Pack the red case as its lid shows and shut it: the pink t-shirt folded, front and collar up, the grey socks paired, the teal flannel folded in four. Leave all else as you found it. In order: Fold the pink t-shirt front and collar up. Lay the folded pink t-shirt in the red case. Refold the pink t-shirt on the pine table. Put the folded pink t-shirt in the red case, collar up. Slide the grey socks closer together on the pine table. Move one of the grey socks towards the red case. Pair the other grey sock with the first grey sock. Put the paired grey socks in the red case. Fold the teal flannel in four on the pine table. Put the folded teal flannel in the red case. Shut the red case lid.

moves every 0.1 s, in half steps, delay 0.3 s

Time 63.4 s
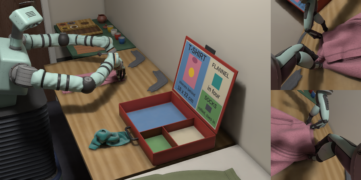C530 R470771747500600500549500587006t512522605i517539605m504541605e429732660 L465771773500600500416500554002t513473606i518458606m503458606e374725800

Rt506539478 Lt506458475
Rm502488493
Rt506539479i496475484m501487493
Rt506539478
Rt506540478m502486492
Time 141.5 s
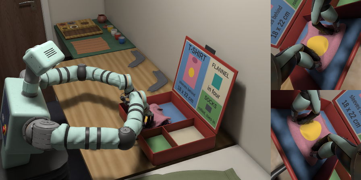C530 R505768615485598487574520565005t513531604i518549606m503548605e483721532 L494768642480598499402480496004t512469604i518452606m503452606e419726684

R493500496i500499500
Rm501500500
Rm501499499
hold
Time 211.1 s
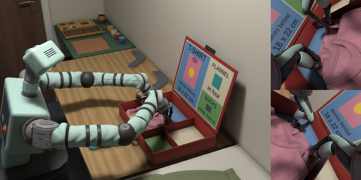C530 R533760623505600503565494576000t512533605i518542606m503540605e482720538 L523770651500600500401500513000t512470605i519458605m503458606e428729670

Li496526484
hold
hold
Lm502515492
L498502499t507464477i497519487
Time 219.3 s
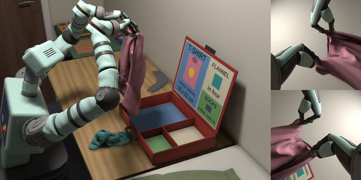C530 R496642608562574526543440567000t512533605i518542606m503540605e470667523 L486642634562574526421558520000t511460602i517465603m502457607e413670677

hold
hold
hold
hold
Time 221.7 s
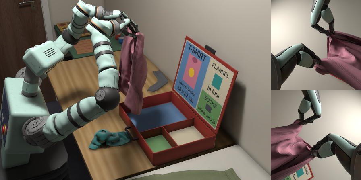C530 R496642608562574526543440568000t512533605i518542606m503540605e470667523 L486642634562574526421558520000t511460602i517465603m502457607e412670677

hold
hold
hold
hold
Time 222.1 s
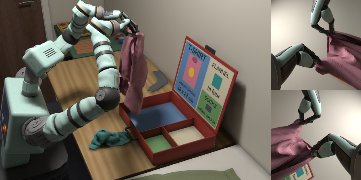C530 R496642608562574526543440568000t512533605i518542606m503540605e470667523 L486642634562574526421558520000t511460602i517465603m502457607e412670677

hold
hold
hold
hold
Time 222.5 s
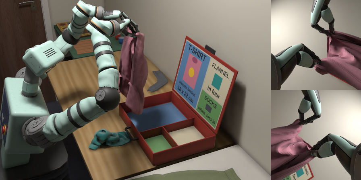C530 R496642608562574526543440568000t512533605i518542606m503540605e470667523 L486642634562574526421558520000t511460602i517465603m502457607e412670677

hold
hold
hold
hold
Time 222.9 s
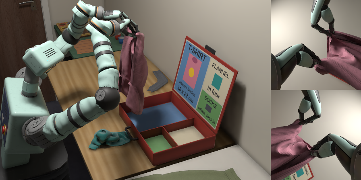C530 R496642608562574526543440568000t512533605i518542606m503540605e470667523 L486642634562574526421558520000t511460602i517465603m502457607e412670677

hold
hold
hold
hold
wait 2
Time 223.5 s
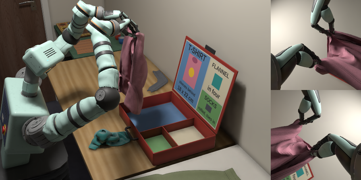C530 R496642608562574526543440568000t512533605i518542606m503540605e470667523 L486642634562574526421558520000t511460602i517465603m502457607e412670677

hold
hold
hold
hold
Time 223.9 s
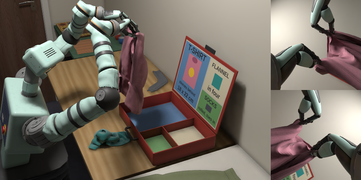C530 R496642608562574526543440568000t512533605i518542606m503540605e470667523 L486642634562574526421558520000t511460602i517465603m502457607e412670677

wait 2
B500503500
B500511500
B499520500
B498530500
B498539501
B499547501
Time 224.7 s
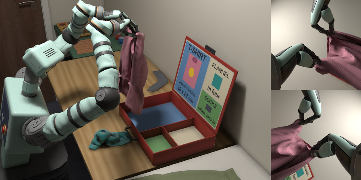C530 R495642610562574526543440567000t512533605i518542606m503540605e468667527 L485642636562574527421558520000t511460602i517465603m502457607e410670681

B498553500
B498558500
B498563501
B497566501
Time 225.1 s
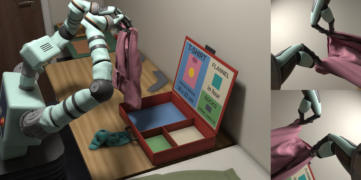C530 R487642628562574526543440568000t512533605i518543606m503540605e459667546 L476642654562574526421558520000t511460602i517465603m502457607e402670700

B497567501
B497567501
B497565501
B498562500
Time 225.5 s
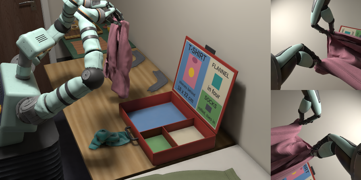C530 R475642654562574526543440568000t512533605i518543606m503540605e447667572 L465642680562574526421558520000t511460602i517465603m502457607e390670726

B498557500
B498551501
B498544501
B499536500
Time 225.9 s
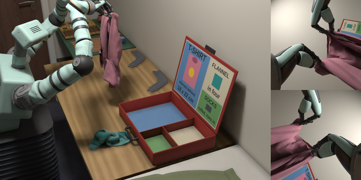C530 R462642680562574526543440568000t512533605i518543606m503540605e436667597 L452642706562574526421559519000t511460602i517465603m502457607e378670751

R500496492502500501500 B499527500
B499518500
B500508500
hold
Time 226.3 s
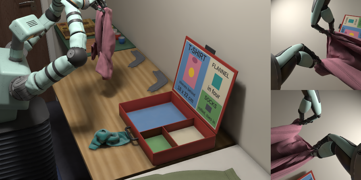C530 R454642697562574526543440568000t512533605i518543606m503540605e429667612 L444642723562574526421559519000t511460602i517465603m502457607e371670765

R500498492
hold
L495496503
hold
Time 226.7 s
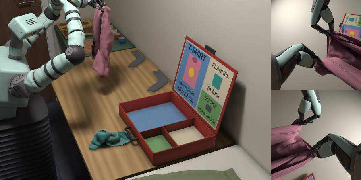C530 R454642700562574527543440567000t512533605i518542606m503540605e428667614 L443642725562574527421558519000t511460602i517465603m502457607e370670767

hold
hold
hold
hold
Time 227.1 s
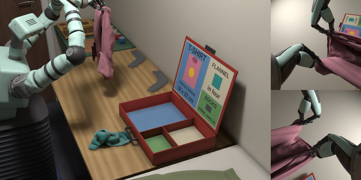C530 R453642700562574527543440568000t512533605i518542606m503540605e428667614 L443642726562574527421558519000t511460602i517465603m502457607e370670768

hold
hold
hold
hold
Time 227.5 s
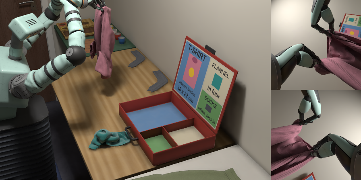C530 R454642699562574527543440567000t512533605i518542606m503540605e428667614 L443642725562574527421558519000t511460602i517465603m502457607e370670767

hold
hold
hold
hold
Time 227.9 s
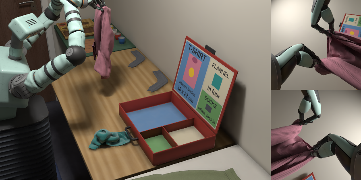C530 R454642700562574527543440568000t512533605i518542606m503540605e428667614 L443642725562574527421558519000t511460602i517465603m502457607e370670767

hold
hold
hold
hold
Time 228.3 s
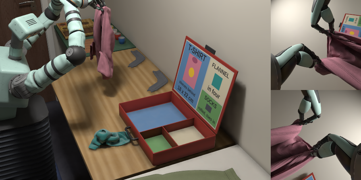C530 R454642700562574527543440568000t512533605i518542606m503540605e428667614 L443642725562574527421558519000t511460602i517465603m502457607e370670767

hold
hold
hold
hold
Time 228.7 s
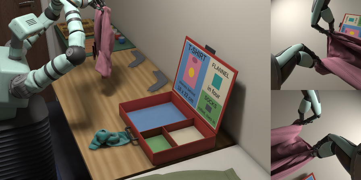C530 R454642700562574527543440568000t512533605i518543606m503540605e428667614 L443642725562574527421558519000t511460602i517465603m502457607e370670767

hold
hold
hold
hold
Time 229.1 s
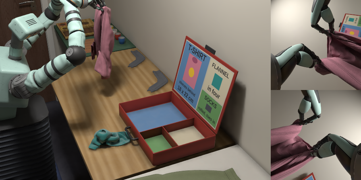C530 R454642700562574527543440568000t512533605i518543606m503540605e428667614 L443642725562574527421558519000t511460602i517465603m502457607e370670767

hold
hold
hold
hold
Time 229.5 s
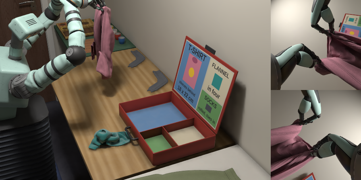C530 R454642700562574527543440568000t512533605i518543606m503540605e428667614 L443642725562574527421558519000t511460602i517465603m502457607e370670767

hold
hold
hold
hold
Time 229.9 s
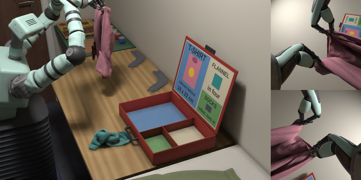C530 R454642700562574527543440568000t512533605i518543606m503540605e428667614 L443642725562574527421558519000t511460602i517465603m502457607e370670767

hold
hold
hold
hold
hold
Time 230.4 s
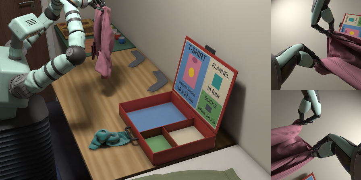C530 R454642700562574527543440568000t512533605i518543606m503540605e428667614 L443642725562574527421558519000t511460602i517465603m502457607e370670767

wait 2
R491498496498498501500 L490498499499502502500
R483500494495498503500 L482500497498502506500
R474504489495498505500 L470504496500502508500
R465506483494496507500 L458506495500504508500
